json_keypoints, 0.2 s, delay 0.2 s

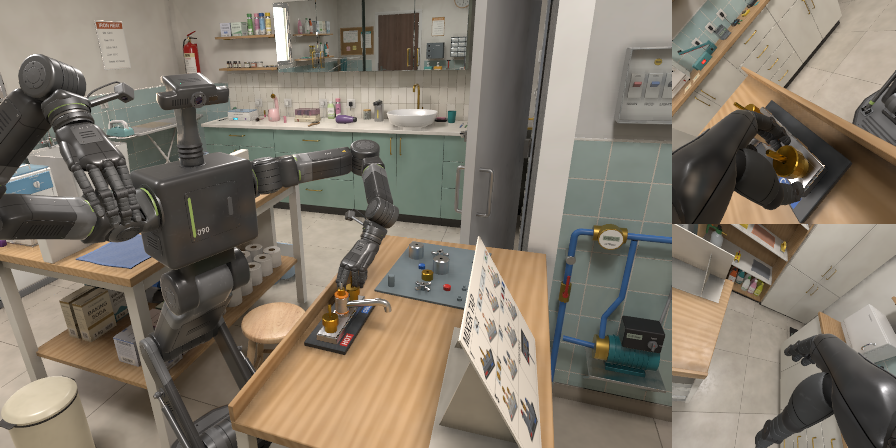R 368 -342 464, 0 0 -100, 100 0 0, 96, tips 15 -12 123, 21 106 124, 4 106 125, -13 107 122, -28 104 102. L 371 216 70, 0 -4 -100, -2 100 -4, 50, tips 15 -14 125, 24 -79 126, 6 -79 125, -10 -40 65, -22 -39 59. Base. Camera 1116 -592 703, -65 66 -37, 72 69 -4
{"right": {"points": [368.4, -341.6, 584.3, 310.1, -341.6, 464.5, 426.1, -341.5, 464.2], "thumb": [15.0, -12.0, 123.1], "index": [21.1, 105.6, 124.2], "middle": [4.0, 106.3, 125.3], "ring": [-12.5, 106.7, 121.6], "little": [-28.1, 104.4, 102.2]}, "left": {"points": [371.8, 220.2, 189.9, 370.6, 250.6, 68.8, 372.0, 181.0, 71.3], "thumb": [15.2, -14.5, 124.7], "index": [23.7, -79.3, 125.6], "middle": [6.1, -79.0, 125.5], "ring": [-9.5, -40.0, 65.3], "little": [-21.7, -39.0, 58.9]}, "base": [0.0, 0.0, 0.000]}

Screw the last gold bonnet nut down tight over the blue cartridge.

{"right": {"points": [367.7, -341.6, 584.8, 309.5, -341.7, 464.9, 425.5, -341.6, 464.8]}, "left": {"points": [367.5, 218.6, 190.6, 349.1, 242.9, 69.4, 390.6, 186.9, 71.9], "thumb": [15.1, -14.6, 124.7], "index": [24.1, -79.9, 125.6], "middle": [6.1, -79.8, 125.4], "ring": [-9.5, -40.0, 65.4], "little": [-21.6, -39.0, 59.0]}}
